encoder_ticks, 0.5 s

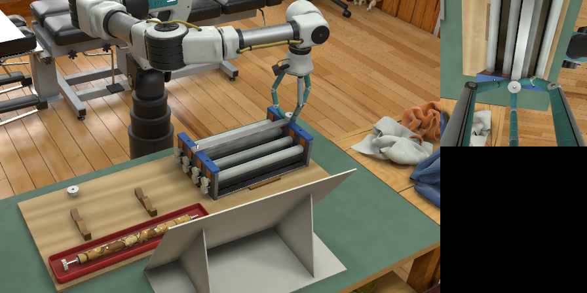R joints 102 -4 -87 71 -87 94 96, 503 207 124, 0 0 -100, -93 36 0, 22, tips 0 -16 199, 16 9 199, -15 9 199. Torso joints 248. Base. Camera 1524 -677 958, -69 44 -58, 51 86 4
3214,2005,1060,2858,1063,3120,3142,22,0,-16,199,16,9,199,-15,9,199,248,0,0,2048

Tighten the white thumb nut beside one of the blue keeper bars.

3224,2006,1046,2862,1076,3109,3887,7,0,8,190,-14,-9,185,16,-8,185,248,0,0,2048
